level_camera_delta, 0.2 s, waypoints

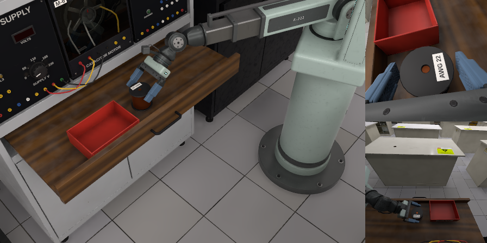R -179 945 1012, -61 58 -54, -66 0 75, 94. Camera 1013, -2 74 67, 100 2 0

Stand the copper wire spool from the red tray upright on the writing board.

R501500501500500500500
